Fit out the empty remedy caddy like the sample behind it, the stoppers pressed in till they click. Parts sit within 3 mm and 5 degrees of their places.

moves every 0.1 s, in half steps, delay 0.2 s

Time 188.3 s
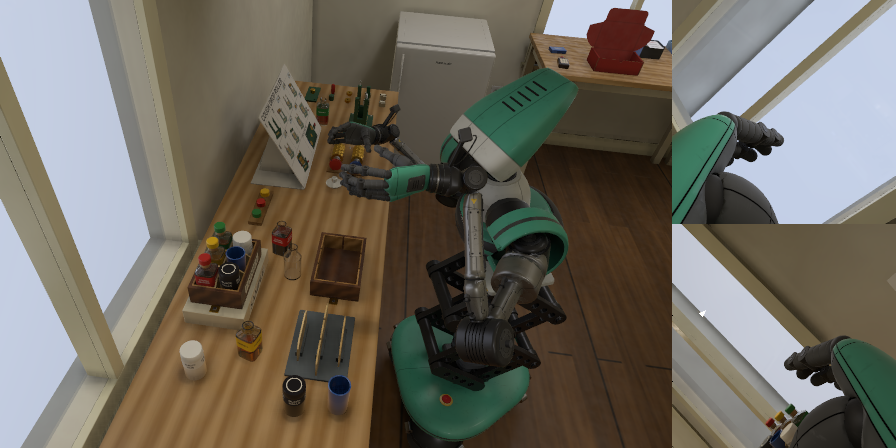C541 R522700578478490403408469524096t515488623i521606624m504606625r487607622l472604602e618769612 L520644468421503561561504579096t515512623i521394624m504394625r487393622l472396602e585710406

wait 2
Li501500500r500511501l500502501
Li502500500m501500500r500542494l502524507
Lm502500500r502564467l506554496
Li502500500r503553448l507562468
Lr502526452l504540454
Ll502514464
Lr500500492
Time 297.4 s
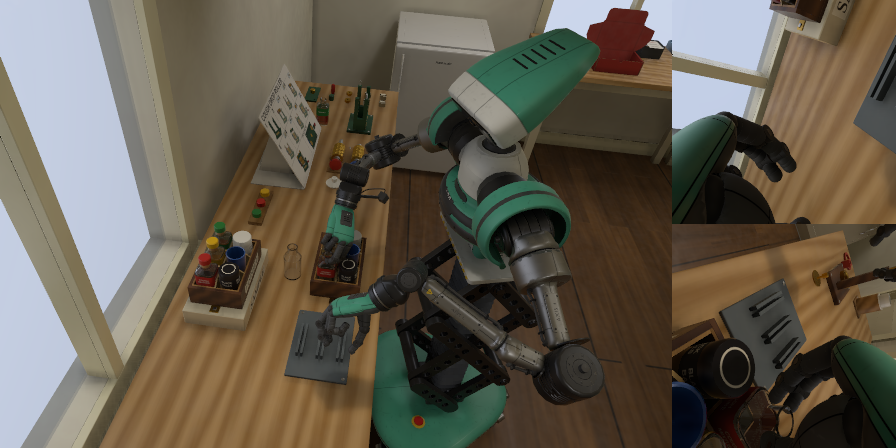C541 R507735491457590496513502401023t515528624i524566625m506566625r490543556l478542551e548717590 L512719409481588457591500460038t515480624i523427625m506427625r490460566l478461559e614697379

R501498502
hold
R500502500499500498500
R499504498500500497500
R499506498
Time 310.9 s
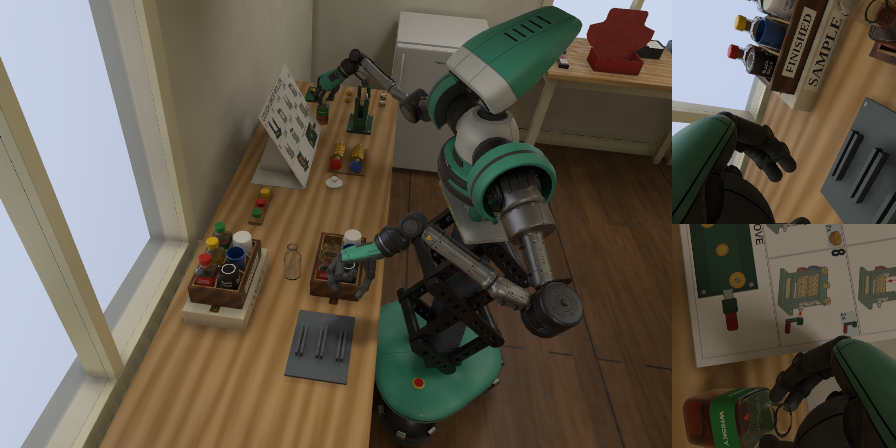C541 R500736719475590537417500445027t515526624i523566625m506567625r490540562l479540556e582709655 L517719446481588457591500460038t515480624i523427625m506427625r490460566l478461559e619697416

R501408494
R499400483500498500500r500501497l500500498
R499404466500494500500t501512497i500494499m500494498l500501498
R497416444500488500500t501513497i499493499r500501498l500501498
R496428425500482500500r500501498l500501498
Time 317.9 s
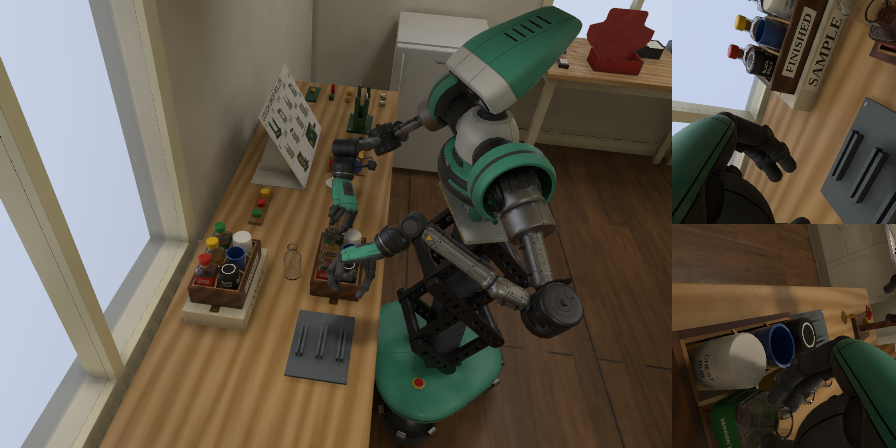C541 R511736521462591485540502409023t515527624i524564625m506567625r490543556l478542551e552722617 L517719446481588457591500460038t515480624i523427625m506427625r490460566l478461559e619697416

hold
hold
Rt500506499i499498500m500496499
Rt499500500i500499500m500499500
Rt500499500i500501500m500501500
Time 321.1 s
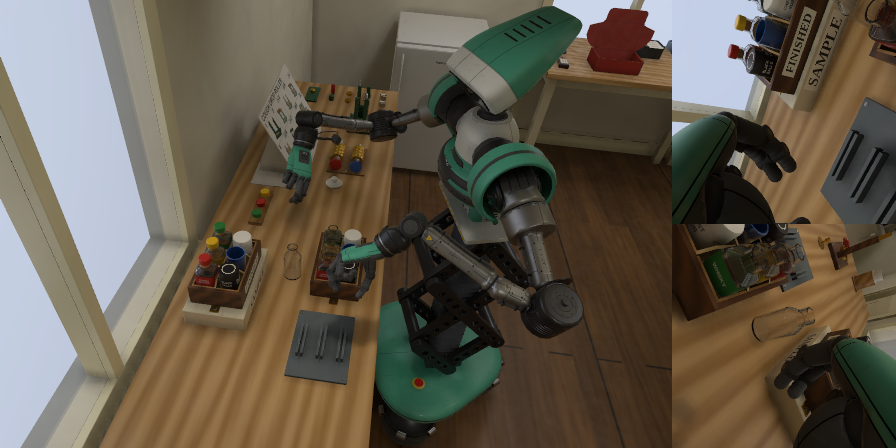C541 R474731554460591493518500402054t515513624i524581625m506581626r490540566l478540559e549714626 L517719446481588457591500459038t515480624i523427625m506427625r490460566l478461559e619697416

R417538576500516500500
R427544566500514500500
R445552553501512502500
R464552532501508502500
R482548516
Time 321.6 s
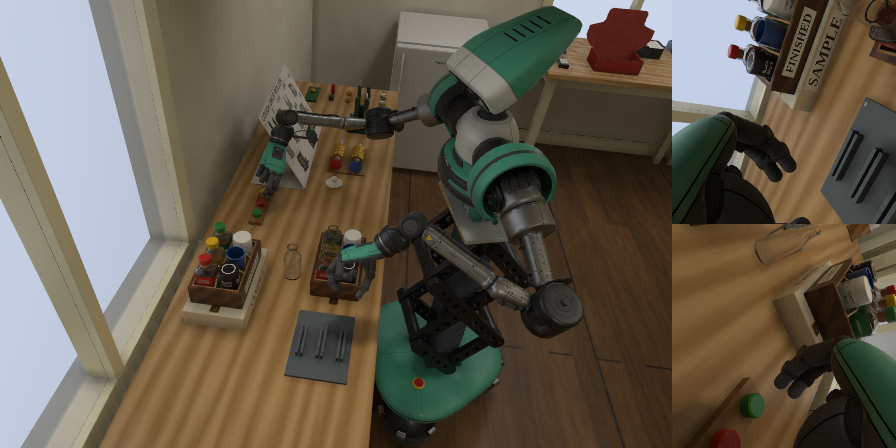C541 R455742572460591497505500400054t515513624i524581625m506581626r490540566l478540559e546712624 L517719446481588457591500460038t515480624i523427625m506427625r490460566l478461559e619697416

R494532505
R500516500
hold
hold
hold
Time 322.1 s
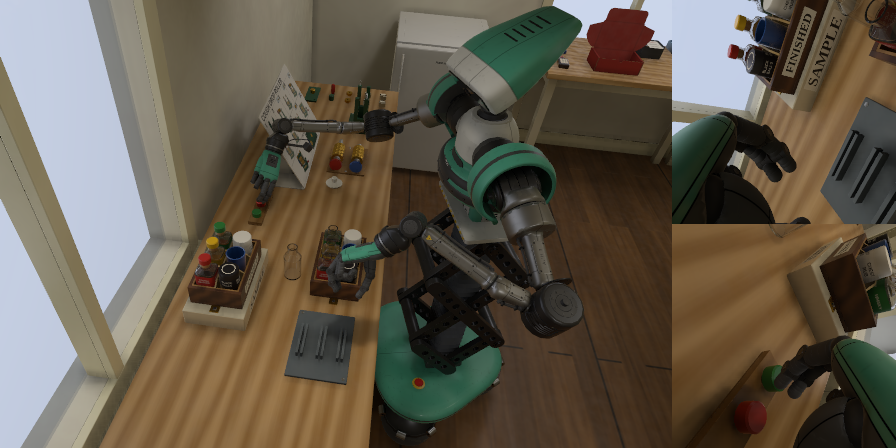C541 R452749574459591498504500400054t515513624i524581625m506581626r490540566l478540559e546713623 L517719446481588457591500460038t515480624i523427625m506427625r490460566l478461559e619697416

R500510500t500506500i500495500m500495500
R499522498
R500530497t500505500i500495500m500495500
R500530497t500503500i500499500
R502526499t500508499i500497500m500496499r500500498l501500499
R502520499t500501500i500499500m500499500r499500500l501500500
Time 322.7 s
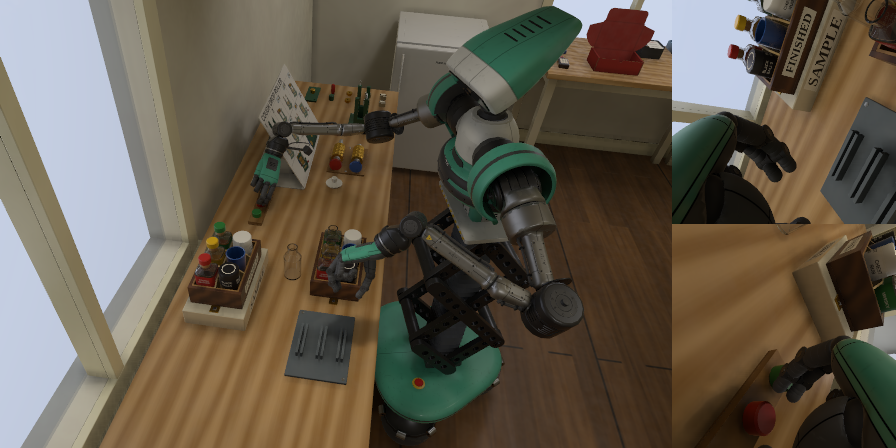C541 R452754574459591498504500400044t515518624i524576625m506576625r490540566l478540559e547714621 L517719446481588457591500460038t515480624i523427625m506427625r490460566l478461559e619697416

R500510500t500499500r500500501
Rr500500501
Rm500501500
hold
Rt500499500
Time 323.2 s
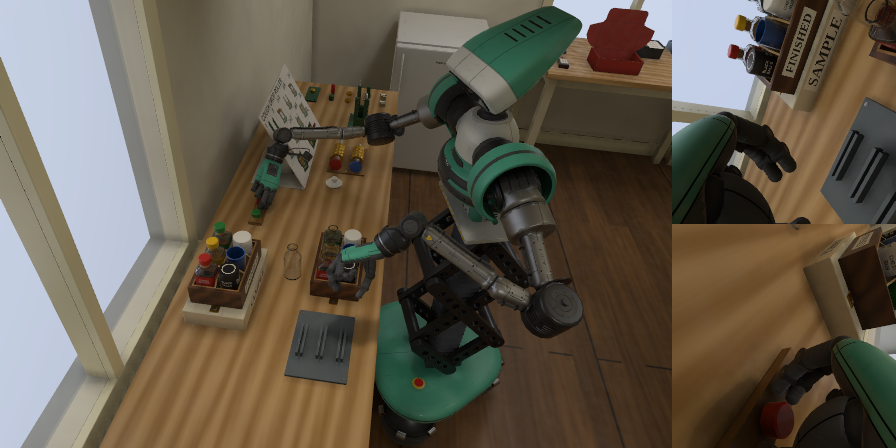C541 R452757574459591498504500400041t515519624i524575625m506575625r490540566l479539559e547715621 L517719446481588457591500460038t515480624i523427625m506427625r490460566l478461559e619697416

Rt500503500i500498500m500497500
Rt500505500i500495500m500495500
hold
Rt500504500i500495500m500495500
Rt500504500i500495500m500495500
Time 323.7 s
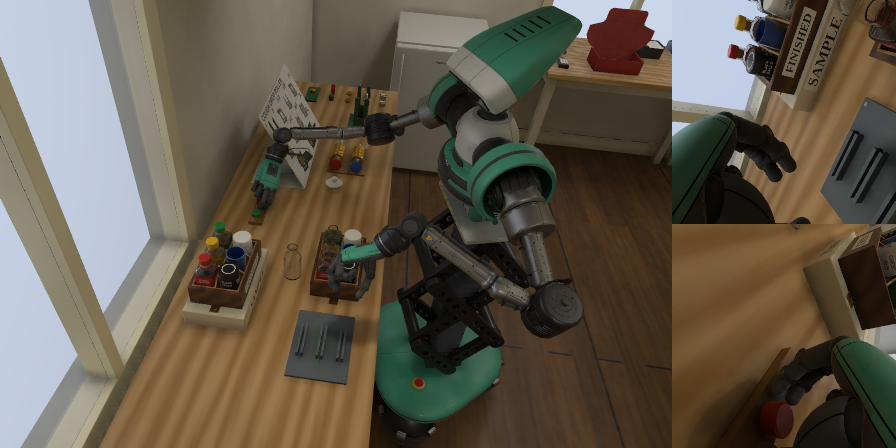C541 R452757574459591498504500400035t515522624i524572625m506572625r490540566l479539559e547715621 L517719446481588457591500460038t515480624i523427625m506427625r490460566l478461559e619697416

Rt500504500i500495500m500495500
Rt500504500i500495500m500495500
Rt500499500i500495500m500500499
Rt500499500i500495500m500501500
Rt500506499i500498500m500496499
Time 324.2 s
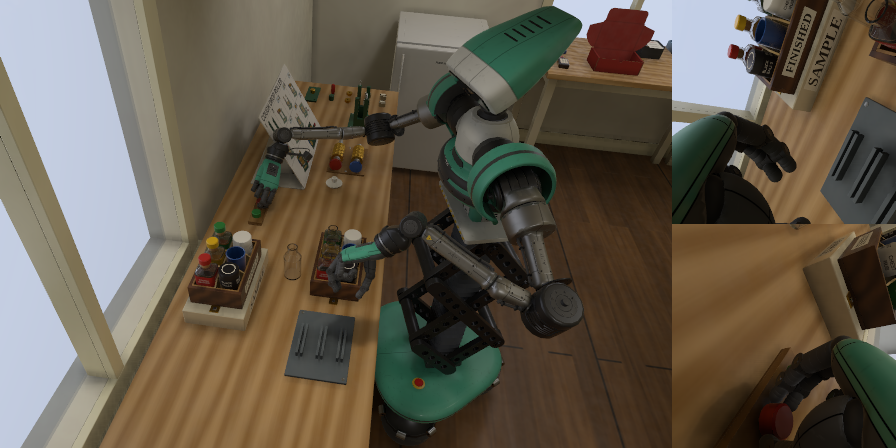C541 R452757574459591498504500400026t515525625i524565626m506567626r490540566l479539559e547715621 L517719446481588457591500460038t515480624i523427625m506427625r490460566l478461559e619697416

Rt501512497i499496498m500493498r500500497l500500498
Rt501510498i499497498m500494498
R500496500t501510498i499496498r500500497l500500497
R500480500i499495499m499494498r500500497
R502458499t500510498r500500497l501501498
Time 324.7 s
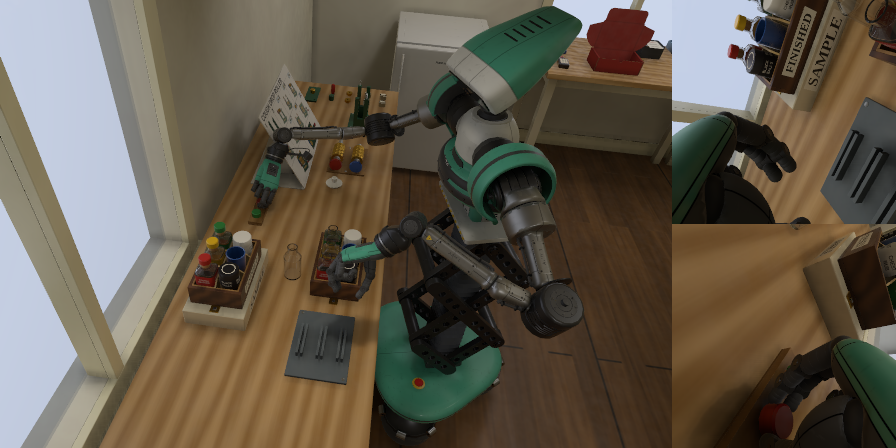C541 R452757574459591498504500400024t515527624i524565625m507566625r490540564l479540557e547715621 L517719446481588457591500460038t515480624i523427625m506427625r490460566l478461559e619697416

R507432490r500500497l501501498
R514418479r500500497l501501498
R525418461
R536428445r500501497l500500498
R545442427
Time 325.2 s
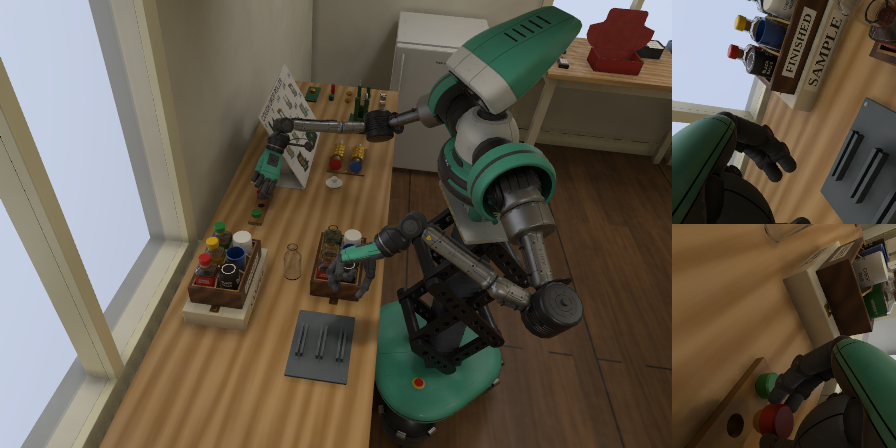C541 R454743571459591499504500400024t515526624i523564625m506566625r490540560l479541554e546712623 L517719446481588457591500460038t515480624i523427625m506427625r490460566l478461559e619697416

R552454420
R556466412r499501499l500501498
R558472408
R558474408502500499500
R559474409r500501499
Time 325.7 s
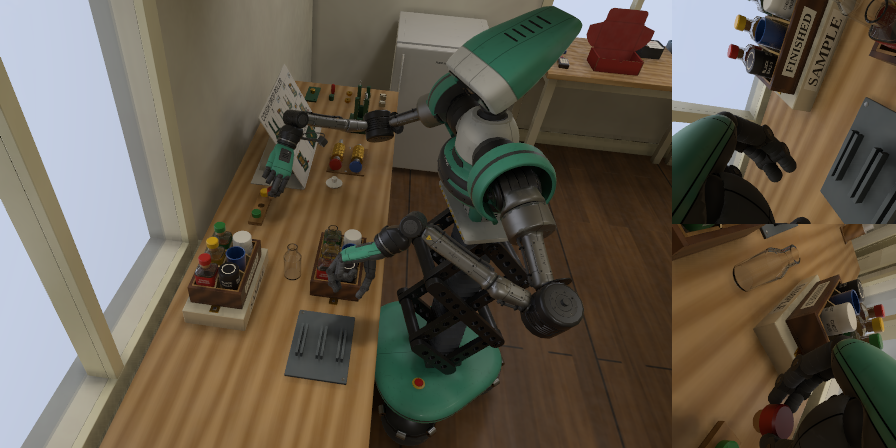C541 R468730549459591499504500400024t515526624i523564625m506566625r490541557l478541551e546714620 L517719446481588457591500460038t515480624i523427625m506427625r490460566l478461559e619697416

R559474409
R561474408
R559474407
R558474408
R558474408
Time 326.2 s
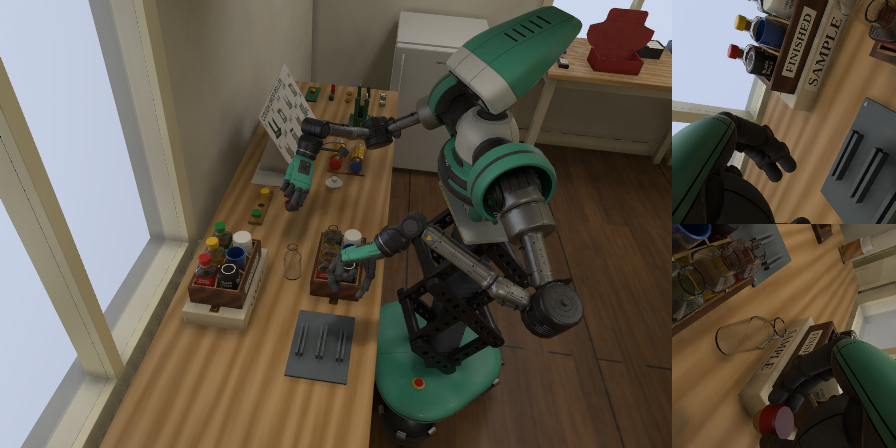C541 R483723526460592499504501400024t515526624i523564625m506566625r490542556l478542551e543715610 L517719446481588457591500460038t515480624i523427625m506427625r490460566l478461559e619697416

R559474409
R559476409502500499500e477480444
R559478412e475468448
R554492416e485478448
R550508424
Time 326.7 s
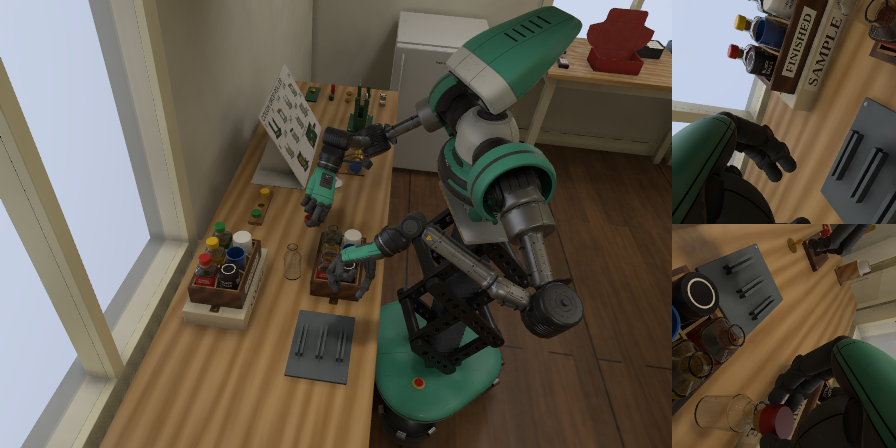C541 R498718503460592500504502400024t515526624i523564625m506566625r490542556l478542551e538711596 L517719446481588457591500460038t515480624i523427625m506427625r490460566l478461559e619697416

R536530445
R521540469
R507538490t499511497r500501500
R503530498
hold
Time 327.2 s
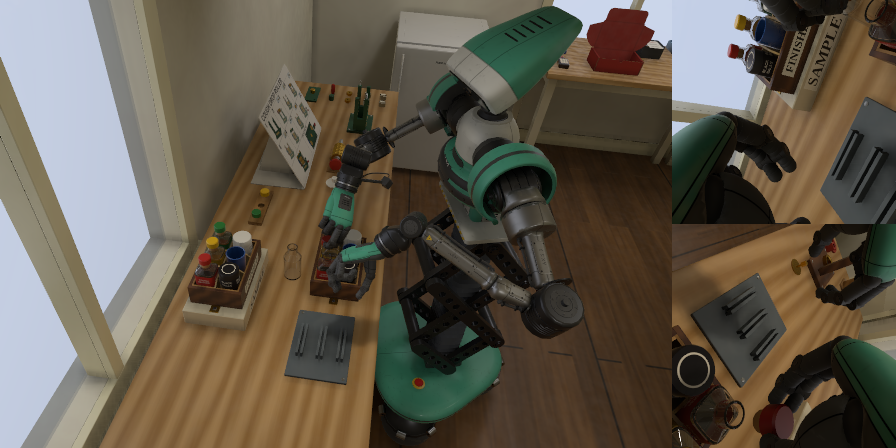C541 R506723491461592500503502400024t515526624i523564625m506566625r490542556l478542551e540712588 L517719446481588457591500460038t515480624i523427625m506427625r490460566l478461559e619697416

R500506500
hold
hold
R501506502499500498500
R501514502498500497500t501510498i500496499
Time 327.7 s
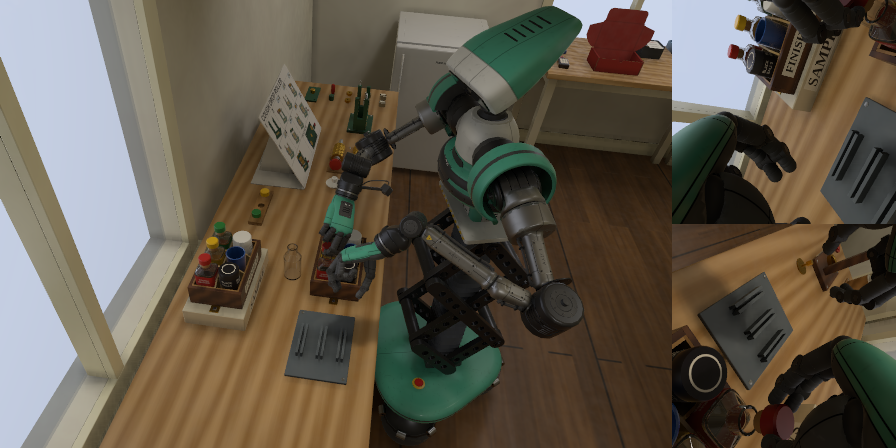C541 R506726490461592500504501400024t514527624i523564625m506566625r490543556l478542551e540713589 L517719446481588457591500460038t515480624i523427625m506427625r490460566l478461559e619697416

R500516500498500497500
R500512500
R500512500
R500514500
R500518500
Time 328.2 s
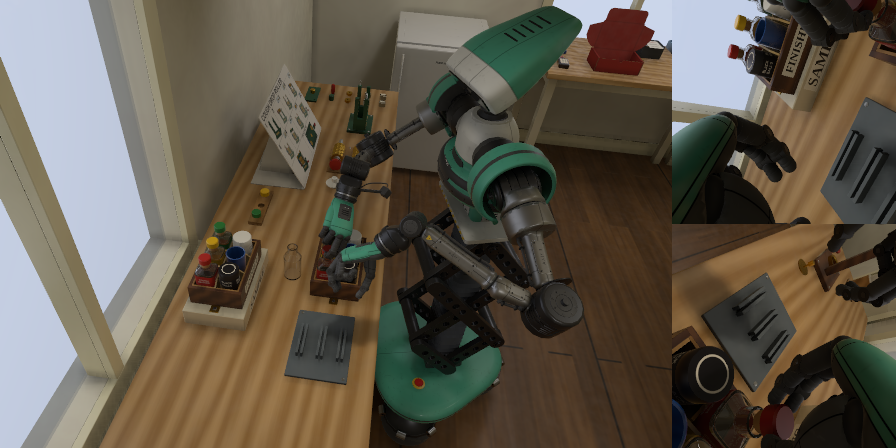C541 R507729491462593499504500400024t514527624i524564625m506566625r490543556l478542551e541715590 L517719446481588457591500460038t515480624i523427625m506427625r490460566l478461559e619697416

R501516502
R501510502
hold
R500500500
hold
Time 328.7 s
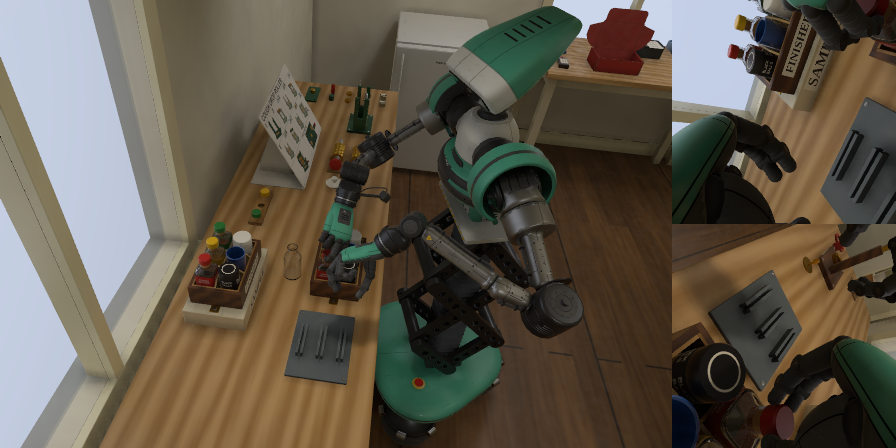C541 R507733491462593499504500400024t514527624i524564625m506566625r490543556l478542551e542716591 L517719446481588457591500460038t515480624i523427625m506427625r490460566l478461559e619697416

Rt501508498i499498499m500496498
Rt500503500i500499500m500498500
Rt500499500i500501500m500501500
Rt500498500i500501500m500501500
Rt500498500i500502500m500502500
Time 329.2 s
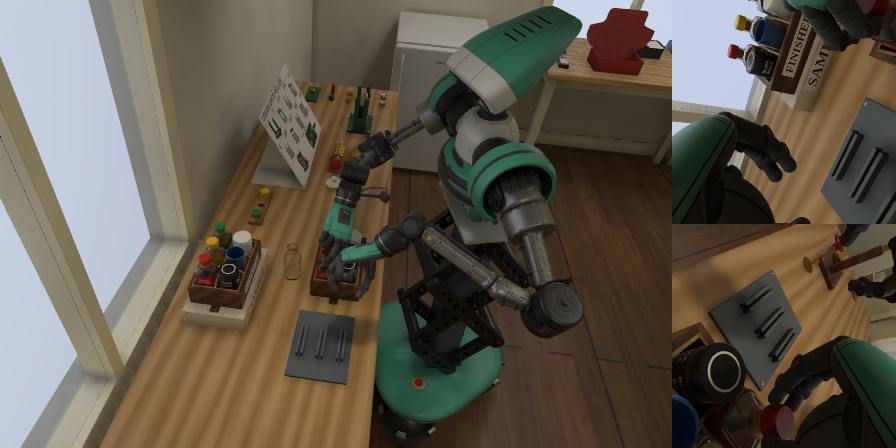C541 R507733491462593499504500400025t514526624i524564625m506567626r490543556l478542551e542716590 L517719446481588457591500460038t515480624i523427625m506427625r490460566l478461559e619697416

Rt500498500i500503500m500502500
Rt500495500i500507500m500506500r500499501l500499501
Rt501495500i500508500r500498504
Ri500506500r500499503l500498505
Rt501499500r500498507
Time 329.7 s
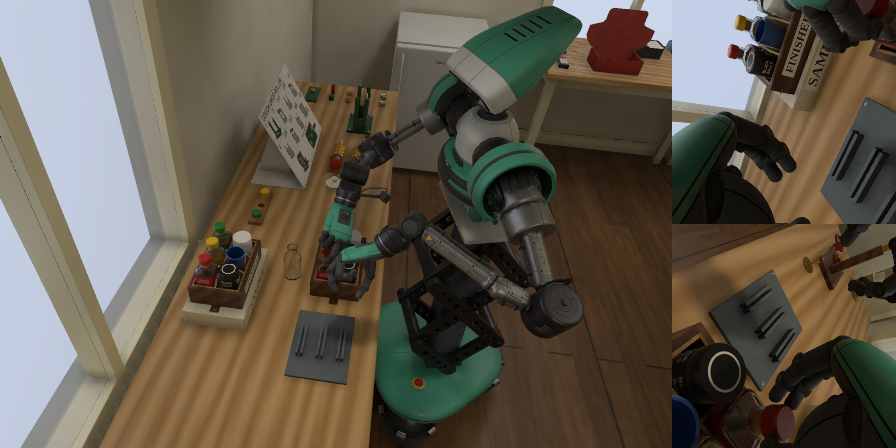C541 R507733491462593499504500400036t514521624i524571625m506573626r490542557l478541552e542716590 L517719446481588457591500460038t515480624i523427625m506427625r490460566l478461559e619697416

R500496500r500499505
R500478500m501500500r500500504l501499503
R500456503r500500502l501499503
R494432512498502501500r500500502
R486424528500506500500
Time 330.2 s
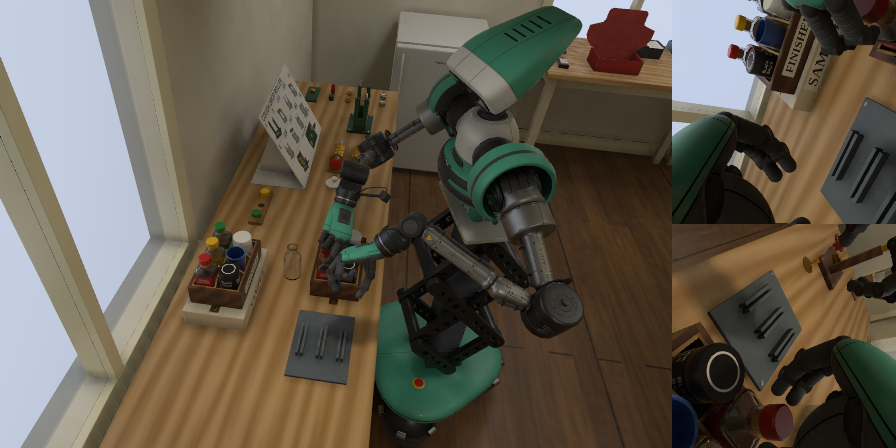C541 R506730491462593499504500400039t514520624i524574625m506574626r490540564l479539557e541715590 L517719446481588457591500460038t515480624i523427625m506427625r490460566l478461559e619697416

R471440555500512500500l500501501
R457466578500516500500e489484554
R449496595500520500500e498492572
R447512599501520502500
R447522599501520502500
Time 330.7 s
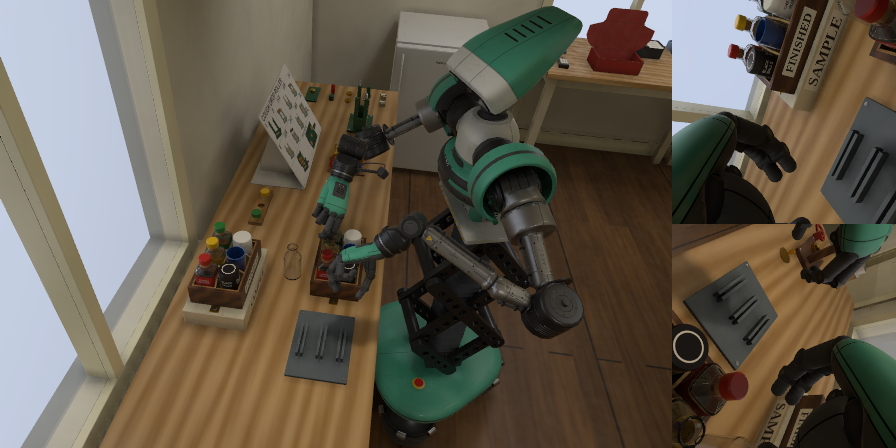C541 R498717506462592502493499400039t514520624i524574625m507574626r490540566l479539559e538710599 L517719446481589457591500459038t515480624i523427625m506427625r490460566l478461559e619697416

R446524597501520502500
R446524597500522500500
R447526599500522500500
R447526599500520500500
R447524599501520502500
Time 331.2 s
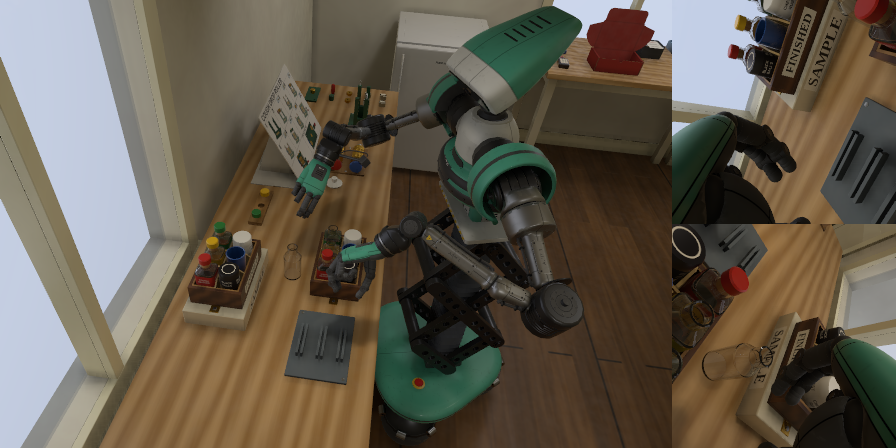C541 R486722528462592509476499403039t514520624i524574625m507574626r490540566l479539559e543712617 L517719446481589457591500459038t515480624i523427625m506427625r490460566l478461559e619697416

R447524599501520502500
R447524599501520502500
R449526597501520502500
R446524597501522502500
R447524599501522502500
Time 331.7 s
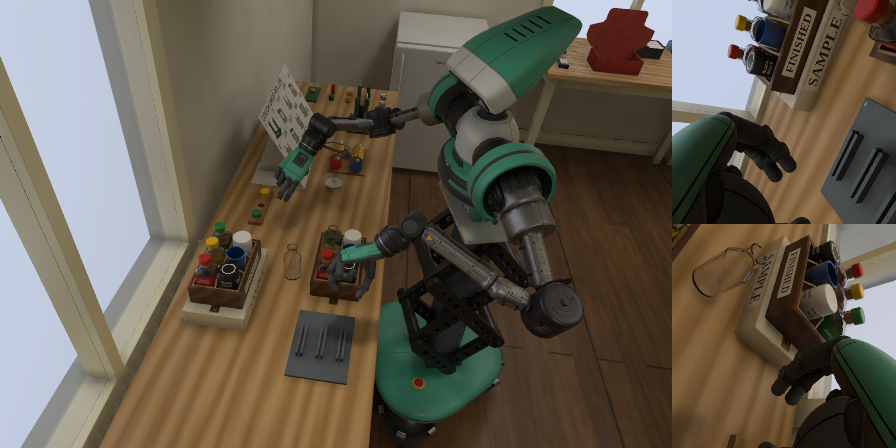C541 R471729556463592516458499409039t514520624i524574625m507574626r490540566l479539559e550712629 L517719446481588457591500459038t515480624i523427625m506427625r490460566l478461559e619697416

R447524599501520502500
R449534595500520500500
R451542588500518500500
R462552569501514502500
R475558549501510502500
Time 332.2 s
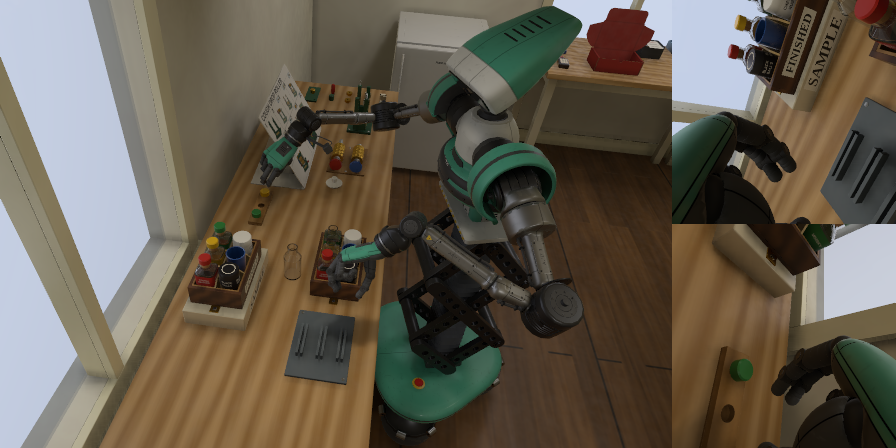C541 R459736579467592522444500417039t514520624i524574625m507574626r490540566l479539559e553710635 L517719446481588457591500459038t515480624i523427625m506427625r490460566l478461559e619697416

R488556527
R494544512
R500524503501502502500
R500508500
R500500497500500500500
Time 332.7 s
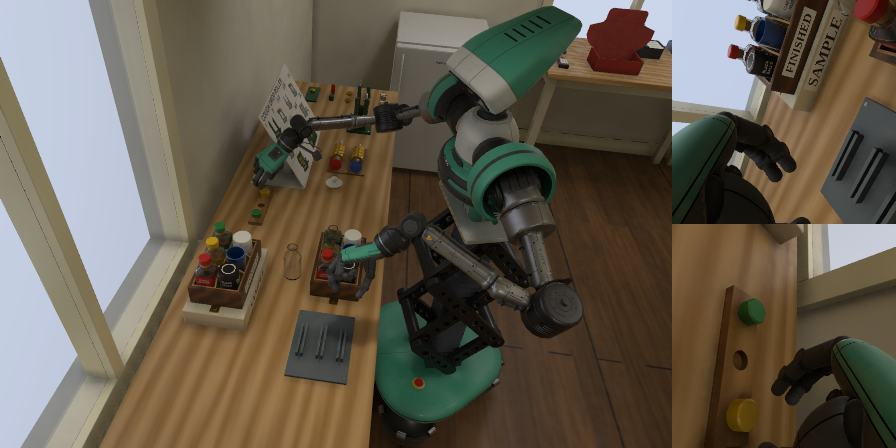C541 R453749588468591524439499421039t514520624i524574625m507574626r490540566l479539559e555713635 L517719446481588457591500460038t515480624i523427625m506427625r490460566l478461559e619697416

hold
R500498500
R500500500t501498500i500501500m500502500
R500508500
R502520496
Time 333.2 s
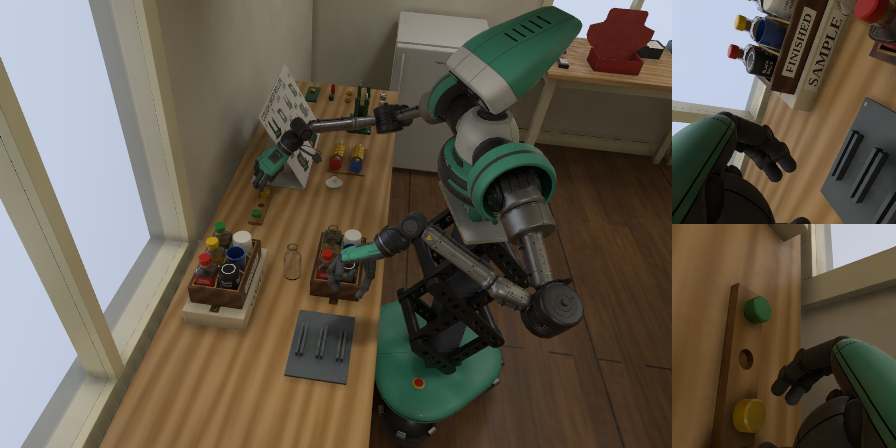C541 R453749588468591525439499421040t515520624i524574625m507574626r490540566l479539559e555713635 L517719446481588457591500460038t515480624i523427625m506427625r490460566l478461559e619697416

R502528496i500501500
R502530496
R502526496
R500520497
R500510500
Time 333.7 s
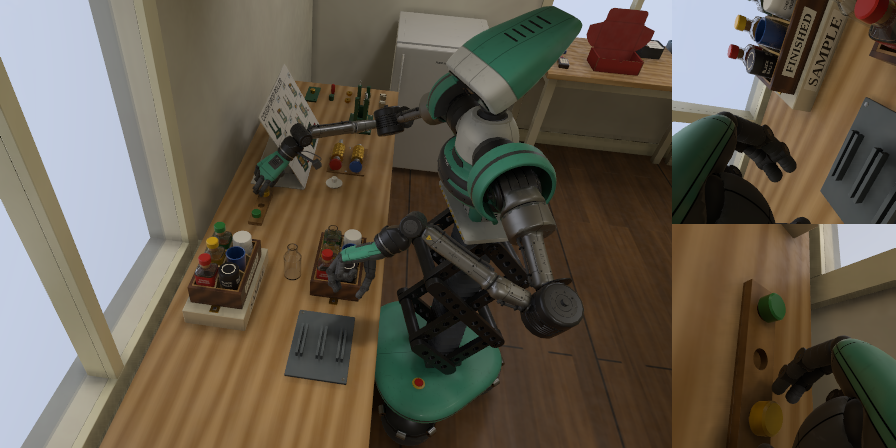C541 R454756587468591524439499421043t515518624i524575625m507576626r490540566l479539559e556715634 L517719446481588457591500460038t515480624i523427625m506427625r490460566l478461559e619697416

hold
hold
Rt500503500i500497500m500497500
Rt500505500i500495500m500494500
Rt500505500i500495500
Rt500505500i500495500m500494500
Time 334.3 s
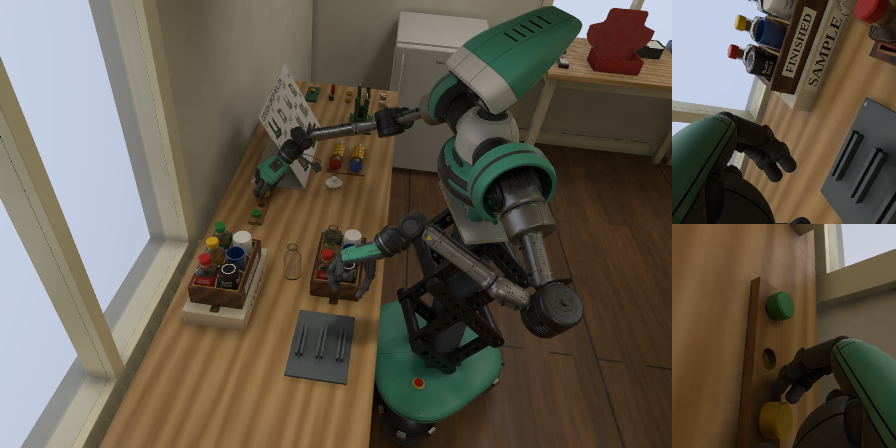C541 R454757587468591525439499421036t515521624i524572625m507572626r490540566l479539559e556715634 L517719446481588457591500460038t515480624i523427625m506427625r490460566l478461559e619697416

Rt500504500i500495500m500494500
Rt500504500i500495500m500494500
Rt499504500i500495500m500499500
Rt499505500i500495500
Rt499500500i500497500
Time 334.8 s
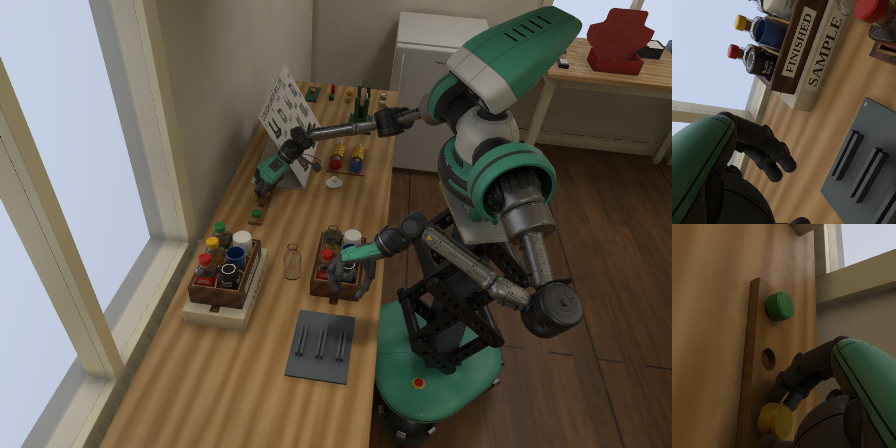C541 R454757587468591524439499421026t515526625i524566626m507567626r490540566l479539559e556715634 L517719446481588457591500460038t515480624i523427625m506427625r490460566l478461559e619697416

Rt501505499i499497499m499494498
Rt501510497i499496498m499491497r500500497l500500497
Rt502511497i499496498l501500497
R500498500t501511497i499495499r500500497
R502480499r500500497l501501498
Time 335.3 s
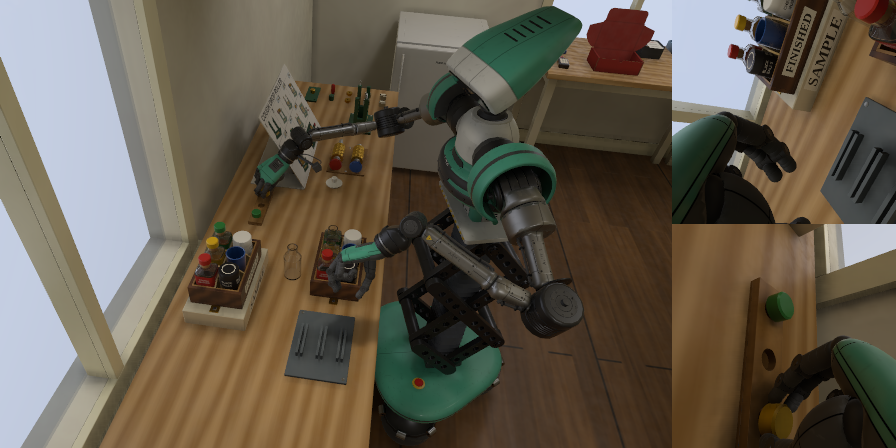C541 R454757587468591525439499421024t515527624i524565625m506566626r490540564l479539557e556715634 L517719446481588457591500460038t515480624i523427625m506427625r490460566l478461559e619697416

R502456499i499494499r500500497l500500498
R507430492500498500500l500500498
R513414480500496500500t500511497r500500497l500500498
R523412465500492500500
R534418449500488500500r500501497l500501498
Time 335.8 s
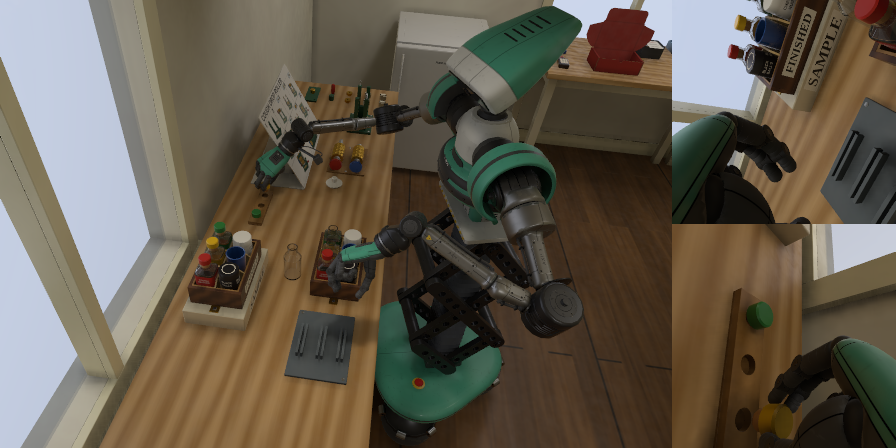C541 R455745585467591524440499420023t516527624i523564626m506566625r490540560l479540554e555712636 L517719446481588457591500460038t515480624i523427625m506427625r490460566l478461559e619697416

R544434433500484500500t500512497m500493498l500501498
R552446423500480500500t500514497i499494498m500492498
R557460416499478498500i499493498r499501499l500501499
R560464411499478498500t500515496m500491497l500501499
R561470408500478500500r499501499
